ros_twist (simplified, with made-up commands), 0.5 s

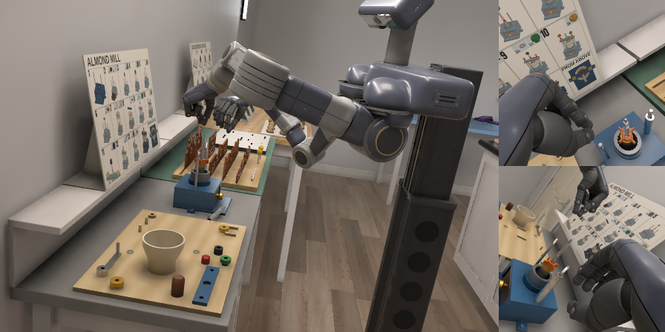R 471 -283 216, 22 48 -85, 31 79 53, 20, tips 15 30 124, 21 64 125, 4 64 125, -12 65 122, -28 67 109. L 518 -58 275, -6 -34 -94, -98 18 0, 0, tips 14 -39 125, 18 -50 125, 6 -44 73, -10 -40 64, -21 -39 58. Base. Camera 272 1210 549, 7 -95 -29, -99 -11 13

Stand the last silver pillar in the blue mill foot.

right_twist: {linear: {x: 0.000, y: 0.000, z: 0.000}, angular: {x: 0.00, y: 0.00, z: 0.00}}
right_gripper: {position: 0.020}
right_thumb: {thumb_x: 0.000, thumb_y: 0.000, thumb_z: 0.000}
right_index: {index_x: 0.000, index_y: 0.000, index_z: 0.000}
right_middle: {middle_x: 0.000, middle_y: 0.000, middle_z: 0.000}
right_ring: {ring_x: 0.000, ring_y: 0.000, ring_z: 0.000}
right_little: {little_x: 0.000, little_y: 0.000, little_z: 0.000}
left_twist: {linear: {x: -0.039, y: 0.034, z: -0.077}, angular: {x: 0.05, y: -0.01, z: -0.05}}
left_gripper: {position: 0.009}
left_thumb: {thumb_x: -0.001, thumb_y: 0.033, thumb_z: 0.001}
left_index: {index_x: -0.004, index_y: -0.035, index_z: 0.004}
left_middle: {middle_x: 0.000, middle_y: 0.000, middle_z: 0.000}
left_ring: {ring_x: 0.000, ring_y: 0.000, ring_z: 0.000}
left_little: {little_x: 0.000, little_y: 0.000, little_z: 0.000}
cmd_vel: {linear: {x: 0.000, y: 0.000}, angular: {z: 0.000}}
